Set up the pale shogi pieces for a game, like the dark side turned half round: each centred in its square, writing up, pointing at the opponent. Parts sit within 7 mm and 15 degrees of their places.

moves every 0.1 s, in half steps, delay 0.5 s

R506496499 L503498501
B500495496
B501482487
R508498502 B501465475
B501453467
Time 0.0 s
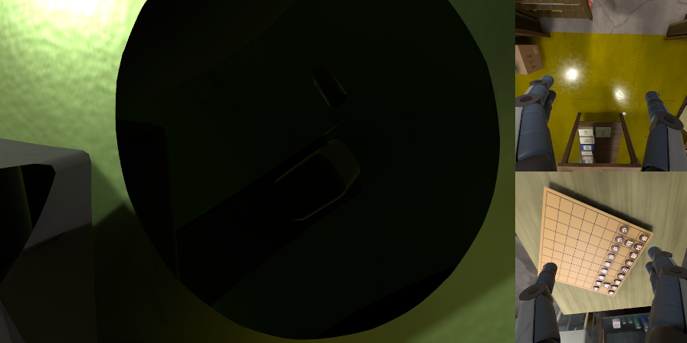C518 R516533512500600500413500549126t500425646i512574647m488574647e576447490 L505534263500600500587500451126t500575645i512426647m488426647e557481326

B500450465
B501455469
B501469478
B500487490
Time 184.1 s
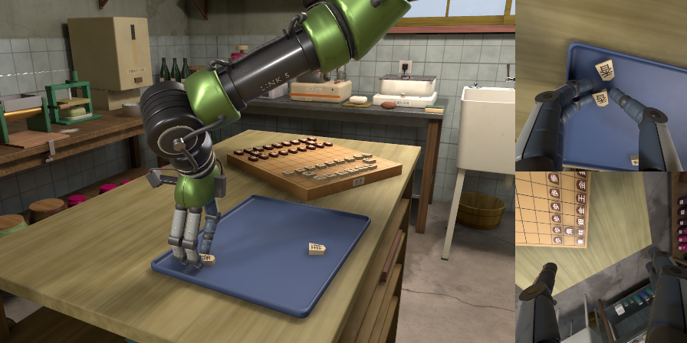C518 R537524573479596516430474566126t500425646i512574647m488574647e607450526 L479581399494600500535502594022t500521645i512481646m488481647e549478386

L503488500500500500500i500502499m500504499
L504476502501496502500
L508464504500502503500
L513460510498514501500t500498499
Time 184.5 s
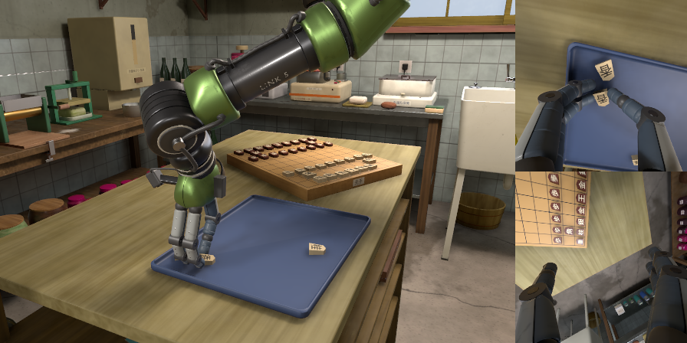C518 R537524573479596516430474566126t500425646i512574647m488574647e607450526 L479581399494600500536502593016t500517645i512485646m488484647e548477386

L520470520497532500500i500499501
L524480532497548500500
L532490543496568501500t500498500
L540492553496582501500
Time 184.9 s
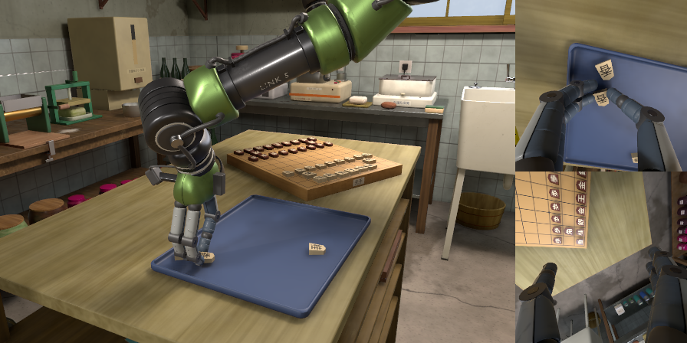C518 R537524573479596516430474566126t500425646i512574647m488574647e607450526 L479580399494600500536502593014t500516645i512487645m488484647e550479386

L546492558494594502500
L550490563494600502500
L551490564494604505500
L551490564495604506500
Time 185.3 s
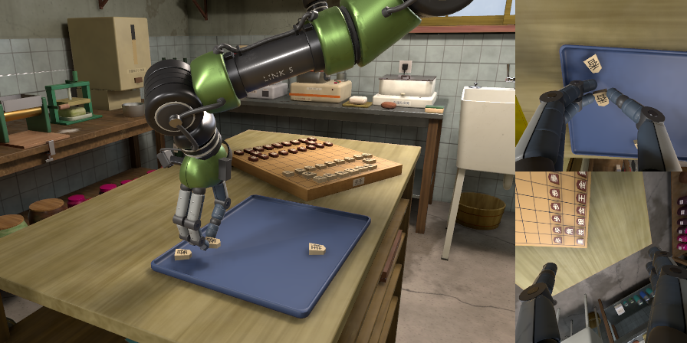C518 R537524573479596516430474566126t500425646i512574647m488574647e607450526 L482575402494600500550503587015t500517645i512486646m488484647e555482388

L551492564494606509500
L551490564494606509500
L551492564494606509500
L550490563496606508500
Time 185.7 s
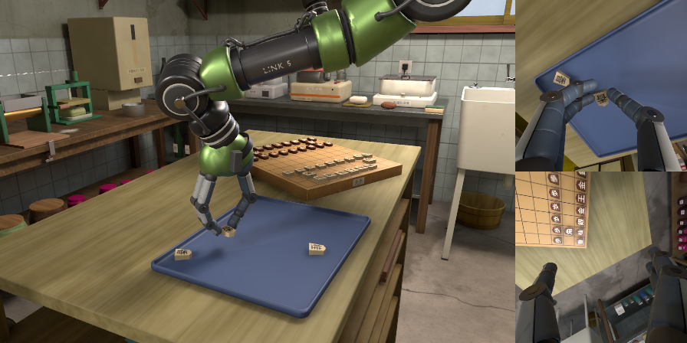C518 R537524573479596516430474566126t500425646i512574647m488574647e607450526 L488574411493600501587506549015t500517645i512486646m488484647e557484395

L550490563498606507500
L550486563498608507500
L550484563498608504500t500497499i500502499m500505499
L550482563498608504500i500501499
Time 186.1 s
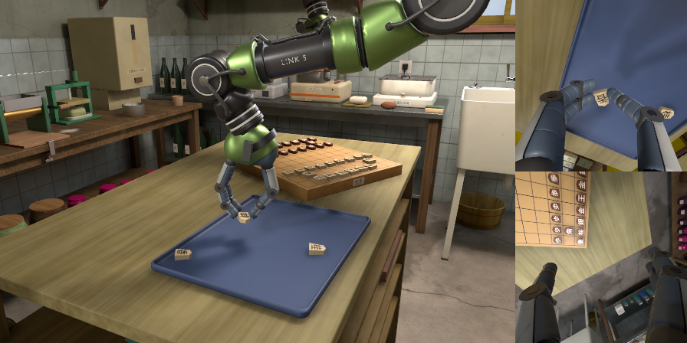C518 R537524573479596516430474566126t500425646i512574647m488574647e607450526 L497573424488599504597512480015t500517645i512486646m488484647e565488401

L547484562500608503500
L547486562501608502500m500504499
L547490562503608500500
L548494561503608500500
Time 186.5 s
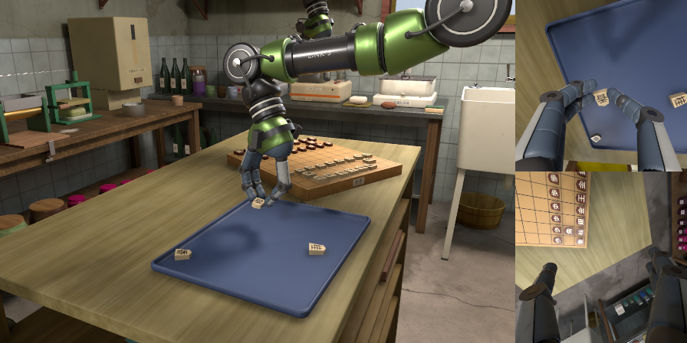C518 R537524573479596516430474566126t500425646i512574647m488574647e607450526 L506571435488599510565515425015t500517645i512486646m488484647e575492405

L548498564506610501500
L547498562506608501500
L546498561506606501500
L543498558506600501500
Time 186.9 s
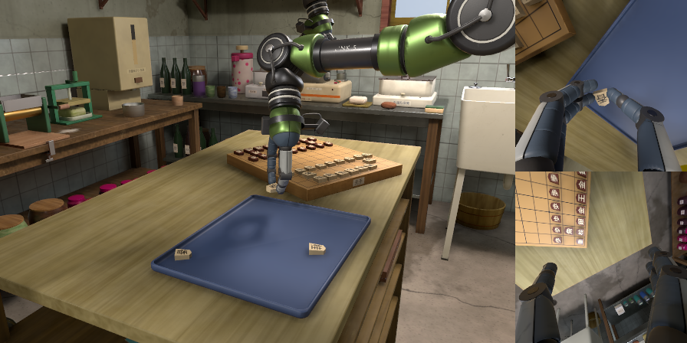C518 R537524573479596515430474566126t500425646i512574647m488574647e607450526 L514568447495599515506516401014t500517645i512487645m488484647e584494406

L538498551506588498500
L531500542506574498500
L524506532504556499500
L518516521503540500500
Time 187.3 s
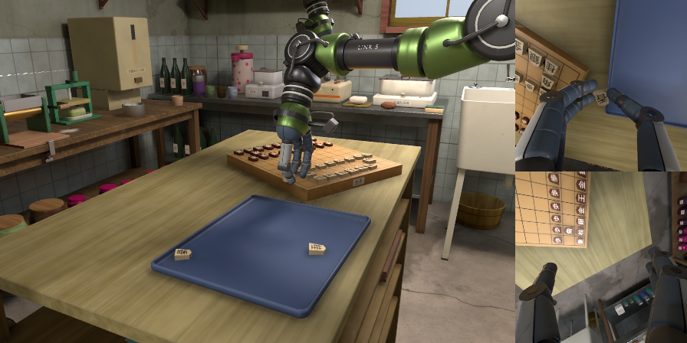C518 R537524573479596515430474566126t500425646i512574647m488574647e607450526 L521568457505598518451518415014t500517645i512487645m488484647e591496405

L512524513502524499500
L508528507502514499500
L504524502
L503518500
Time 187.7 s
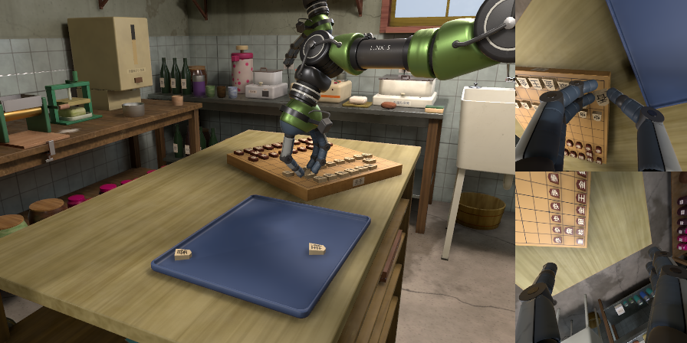C518 R537524573479596515430474566126t500425646i512574647m488574647e607450526 L528568467515598515412520457014t500517645i512487645m488484647e594497404

hold
hold
hold
hold
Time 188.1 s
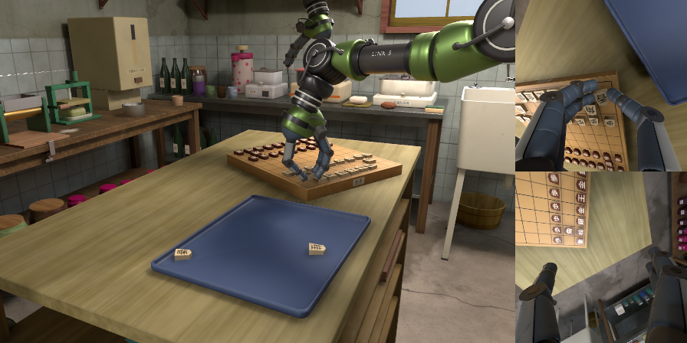C518 R537524573479596515430474566126t500425646i512574647m488574647e607450526 L530572469518598513406521472014t500517645i512487645m488484647e595497404

hold
L500500497
L499500496
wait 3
Lt500498499
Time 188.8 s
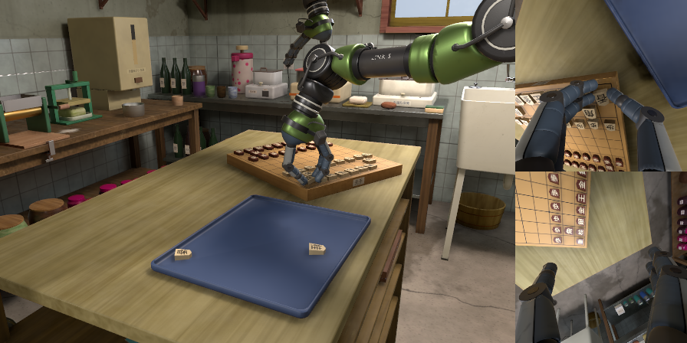C518 R537524573479596515430474566126t500425646i512574647m488574647e607450526 L530574469518597513406521472014t500517645i512487645m488484647e594497405

L502500499500498500500t500499500m500501500
Lt500501500i500499500m500499500
L502498499t500502500i500497500m500498500
L502486499t500504500i500496500m500497500
L502474496t500505500i500495500m500496500
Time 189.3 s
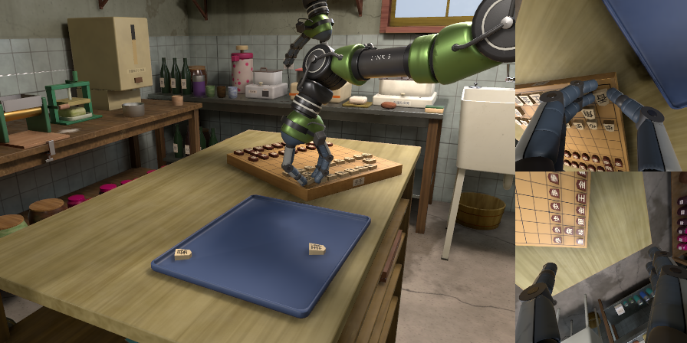C518 R537524573479596515430474566126t500425646i512574647m488574647e607450526 L530574469518597513406521472014t500517645i512487645m488484647e594497405

L500464487500494503500t500506500i500494501m500494500
L500462473500484503500t500504500i500494501m500496499
L498474447498468504500
L496488421494452505500
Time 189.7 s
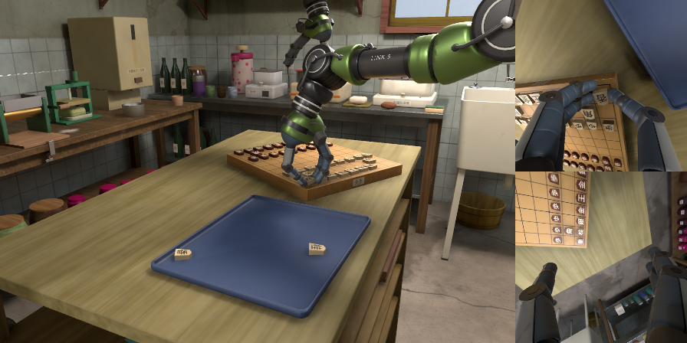C518 R537524573479596515430474566126t500425646i512574647m488574647e607450526 L530574469518597513407521471017t500518645i512485645m488482647e594497405

L492498393492434506500
L491502372490418507500
L489508356488404507500
L489516348485394506500
